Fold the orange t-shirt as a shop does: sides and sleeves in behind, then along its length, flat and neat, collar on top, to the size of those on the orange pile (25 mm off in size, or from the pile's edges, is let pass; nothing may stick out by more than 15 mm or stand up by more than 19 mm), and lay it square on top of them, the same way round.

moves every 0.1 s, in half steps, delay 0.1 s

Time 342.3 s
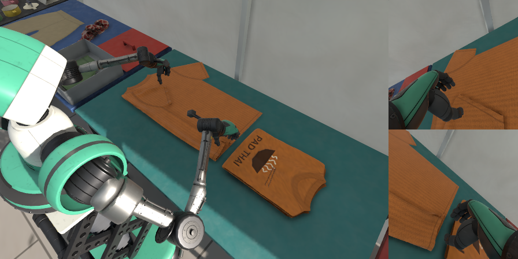C550 R519700401501600501567499574042t515518624i521575625m504575626r488576622l473578609e484677303 L450697501500600500459500409057t515489625i521418625m504417625r487417622l472415609e355653460

L453492518500516500500
L453492518500516500500
L468496512
hold
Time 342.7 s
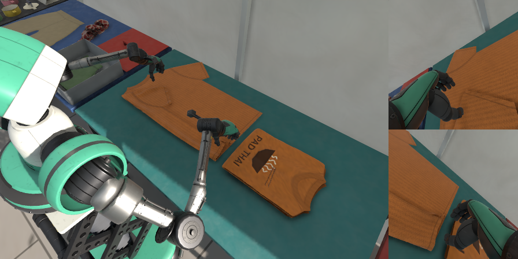C550 R519700401501600501567499574042t515518624i521575625m504575626r488576622l473578609e484677303 L441695505500600500448500414057t515489625i521418625m504417625r487417622l472415609e345651461

L500498500
L502498500500500500500
hold
hold
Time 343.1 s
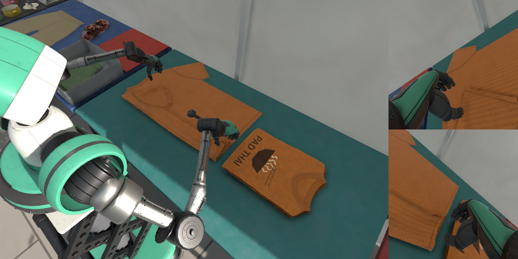C550 R519700401501600501567499574042t515518624i521575625m504575626r488576622l473578609e484677303 L440695506501600500447500415057t515489625i521418625m504417625r487417622l472415609e344650461

R500498500
R500498500e504508503 L500498500e499506504
R500498500e508514503 Le499512506
R500498500e510520503 Le499518508
Re511520506 Le499518508
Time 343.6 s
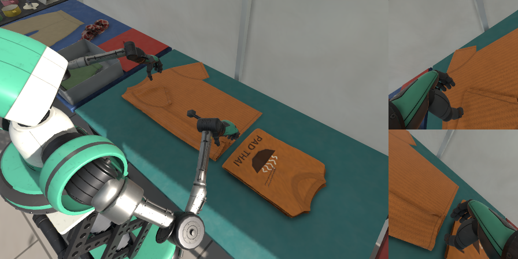C550 R519701401500600500567499574042t515518624i521575625m504575626r488576622l473578609e485678303 L440695506501600500447500415057t515489625i521418625m504417625r487417622l472415609e344652462

Re513524508 L498496500e499522508
R498496500e515528508 Le499526510
Re517532510 Le500528512
Re518534513 Le502532512
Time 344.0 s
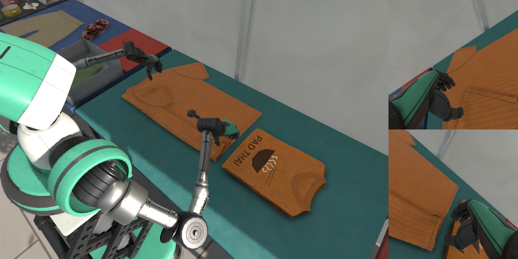C550 R519700401501600501567499574042t515518624i521575625m504575626r488576622l473578609e487683305 L440695506501600500447500415057t515489625i521418625m504417625r487417622l472415609e343656463

Re520536515 Le502534514
R500496500e522538517 Le504536515
R500496500e522538519 Le506536515
Re522536519 L502496500e506534515
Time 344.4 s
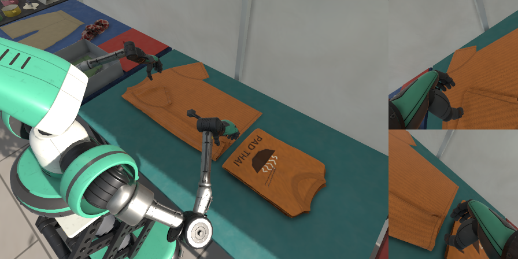C550 R519700401501600501567499574042t515518624i521575625m504575626r488576622l473578609e491690307 L440695506501600500447500415057t515489625i521418625m504417625r487417622l472415609e344663466

R500496500500500502500e524536519 Le506534515
Re523538521 Le508536515
Re523538523 Le508538515
Re523536523 Le510538516
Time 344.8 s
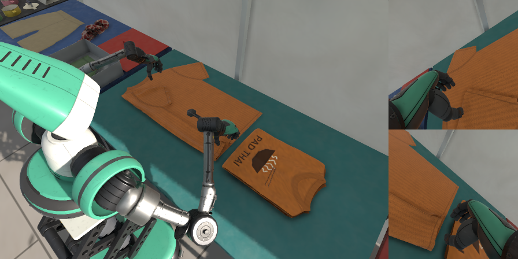C550 R519700401500600500567500574042t515518624i521575625m504575626r488576622l473578609e496698311 L440695506501600500447500415057t515489625i521418625m504417625r487417622l472415609e345670469

Re525536526 Le510536516
Re525536526 Le512536516
R500500502e524536528 L500500498e512538516
Re526534528 Le514538516
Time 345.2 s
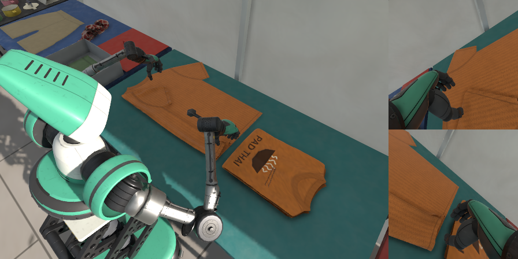C550 R519700401500600500567500574042t515518624i521575625m504575626r488576622l473578609e501705317 L440695506501600500447500415057t515489625i521418625m504417625r487417622l472415609e347677472

R498500500e523528525 L500502500e512532514
Re518522519 Le511524512
R500500500502500500500e510516516 Le507516507
Re506516513 L508506499
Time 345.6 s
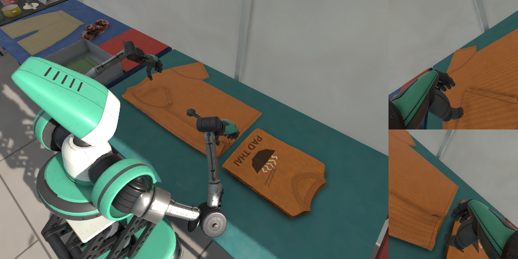C550 R518699400501600500567499574042t515518624i521575625m504575626r488576622l473578609e505710321 L439695506501600500447500415057t515489625i521418625m504417625r487417622l472415609e350684475

R512508502500500502500 L512508504 B500500500
hold
hold
R506506501
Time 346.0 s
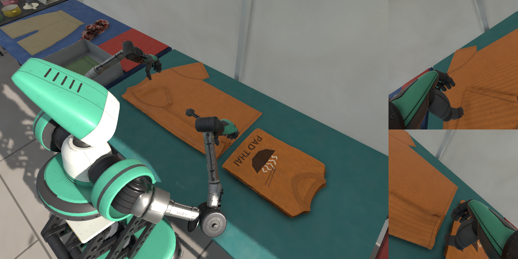C550 R519699400502600500567499574042t515518624i521575625m504575626r488576622l473578609e505710321 L438695506501600499447500415057t515489625i521418625m504417625r487417622l472415609e350684475

hold
R510506499
Re503490490
Re506484485 L510502499
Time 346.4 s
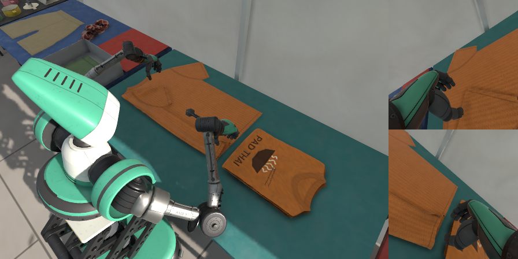C550 R519698400502600500567499574042t515518624i521575625m504575626r488576622l473578609e505710321 L438695506501600500447500415057t515489625i521418625m504417625r487417622l472415609e350684475

Re509480481
hold
hold
hold
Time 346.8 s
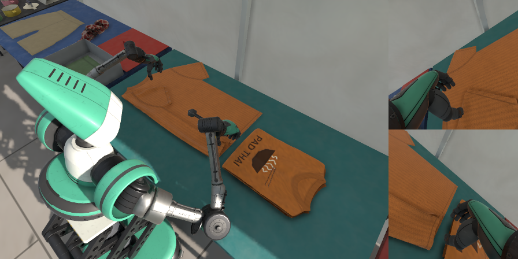C550 R520699400501600500567499574042t515518624i521575625m504575626r488576622l473578609e507707318 L440694506501600500447500415057t515489625i521418625m504417625r487417622l472415609e350684475

hold
R500500500
R500498500e509472477
R500498500e515444454
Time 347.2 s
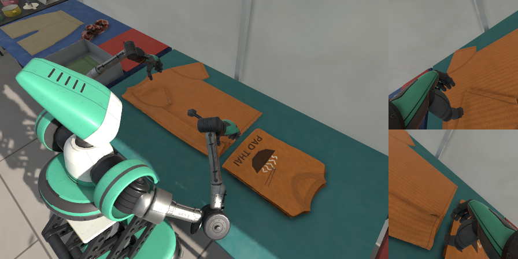C550 R520699400501600500567499574042t515518624i521575625m504575626r488576622l473578609e507707318 L440695506501600500447500415057t515489625i521418625m504417625r487417622l472415609e350684475

Re516428442
R500500498e511430447
R500500498e506434454
R502498500502500500500e503438462
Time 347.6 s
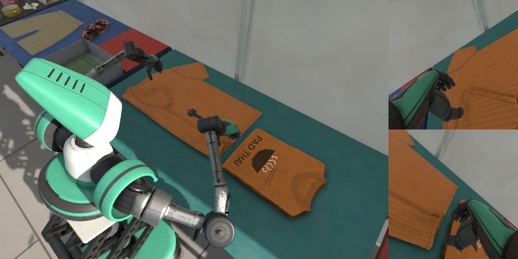C550 R520699400501600500567500574042t515518624i521575625m504575626r488576622l473578609e510695309 L440695506500600500447500415057t515489625i521418625m504417625r487417622l472415609e350684475

Re500442468
Re498450471
Re497456479
Re497462481
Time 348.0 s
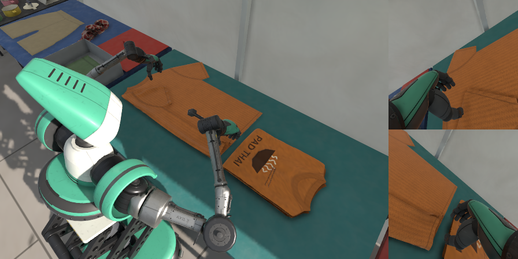C550 R520699400501600500567499574042t515518624i521575625m504575626r488576622l473578609e510683302 L440694506501600500447500415057t515489625i521418625m504417625r487417622l472415609e350684475

R500500498e496466485
Re497476492
hold
hold
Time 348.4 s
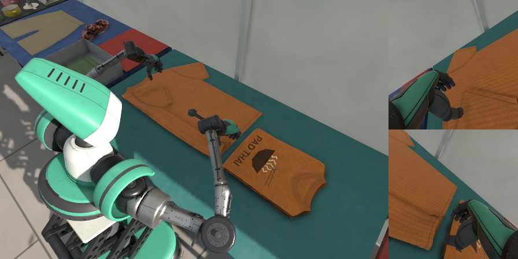C550 R520699400501600500567499574042t515518624i521575625m504575626r488576622l473578609e509676300 L440695506501600500447500415057t515489625i521418625m504417625r487417622l472415609e350684475

hold
hold
B501500499
B505502488
B513505470
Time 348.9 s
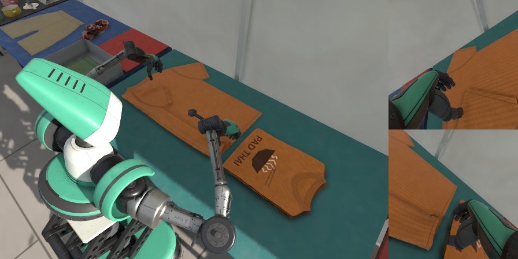C550 R520699400501600500567499574042t515518624i521575625m504575626r488576622l473578609e509676299 L440695506501600500447500415057t515489625i521418625m504417625r487417622l472415609e350684475

B521507451
B526508441
B527508440
B523508448
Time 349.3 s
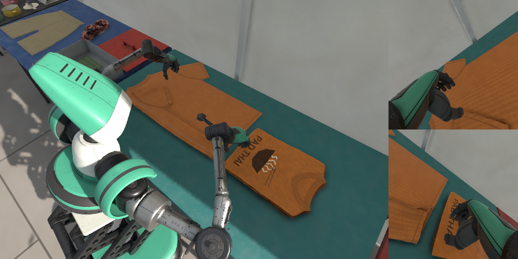C550 R530699389501600500577500564042t515518624i521575625m504575626r488576622l473578609e506676292 L465695505500600499436500423057t515489625i521418625m504417625r487417622l472415609e368685485

B516506463
B507503482
hold
hold
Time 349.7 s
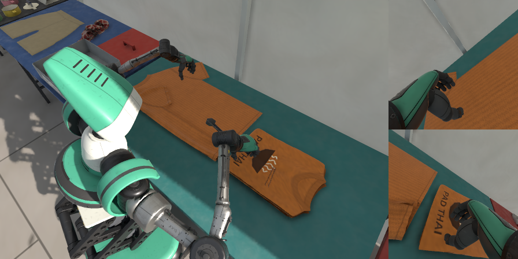C550 R535699381501600500582500557042t515518624i521575625m504575626r488576622l473578609e502676286 L482695503500600499429500429057t515489625i521418625m504417625r487417622l472415609e387684493

hold
hold
hold
hold
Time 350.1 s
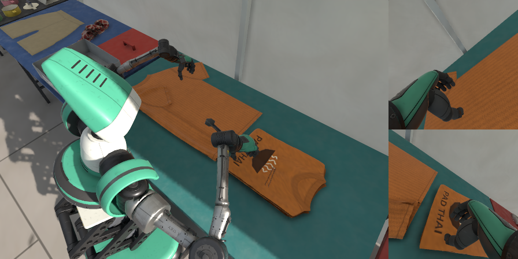C550 R535699381501600500582499557042t515518624i521575625m504575626r488576622l473578609e502676286 L481695502500600500429500429057t515489625i521418625m504417625r487417622l472415609e387684493

hold
R503500521500498500500t500503500i500498500m500496499r500497500l500496500 L500498514t500496500i500503500m500503500r500503500l500503500
R508500544500496500500t500504500i500499500m500498499 L503500533500498500500t500490500i500509500m500508500r500508500l500509500
R513502562500494500500t501515497i500493499m500495498r500497500 L506502547t500495499i500502500m500501500r500506500l500506500
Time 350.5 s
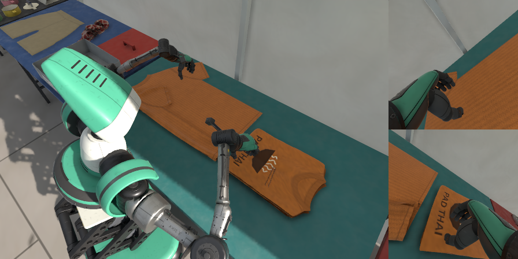C550 R535699384501600500581499558040t515519624i521575625m504573625r488574622l473576609e503677287 L481694504500600500429500429054t515488625i521419625m504419625r487418622l472417609e387684493

R517500569500494500500t500502500i500497500m500499500 L507504551500498500500t501482497i500508499m500504499r500506500l500505500
R518500577500494500500t501510498i500495499m500497500 L508504558t500498500i500503500m500503500l500502500
R519500583500494500500t500494502i500501501m500501501 L510504562502498500500t500498501r500505500l500504500
R522502590500492500500t500496501 L509506566502496500500i500502501m500504501
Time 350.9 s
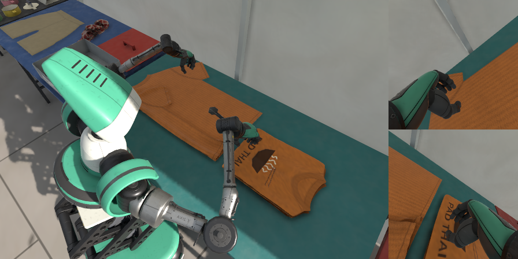C550 R539699398500600500579500561027t515528623i521570624m504570625r488572622l473574609e511680301 L483695515500600499430500428036t515476624i521426625m504424625r487425622l472423609e388684493

R525502594500492500500 L511508566t500496499m500501500
R529504595500492500500e518498589 L511510568500496498500t502480495i500510499m500505499
R533502595502492498500e512494588 L513512568t500496500i500502500m500501500
R537502594502492498500e508492588 L513514566502496500500t500505501i500499500m500501500
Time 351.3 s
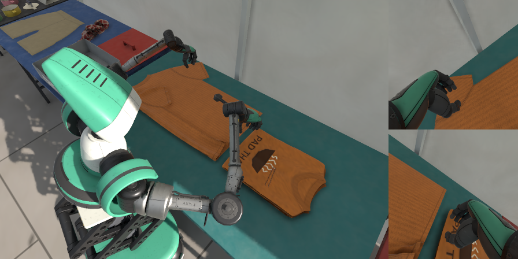C550 R544700417499600499575501566034t515523624i521572626m504572625r488572622l473574609e516681319 L485697529500600499432500427023t516468622i521432625m504428625r487428622l472426609e392684493

R542508593502492498500 L513516566
R544514589500492498500 L515520563
R542520587500492498500 L514522560
R537528580502494498500 L513528554
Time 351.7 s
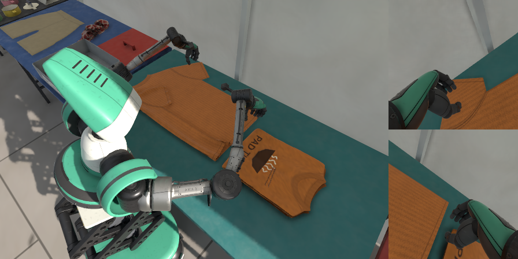C550 R552702436500600499571501570034t515523624i521572626m504572625r488572622l473574609e517680338 L488701542499600500433499426034t515477624i521429625m504428625r487428622l472426609e398683492

R536532574502494498500 L511532550t500501500
R535534567502494498500 L512536542
R532532561502494498500 L511534538
R527530552 L510530532
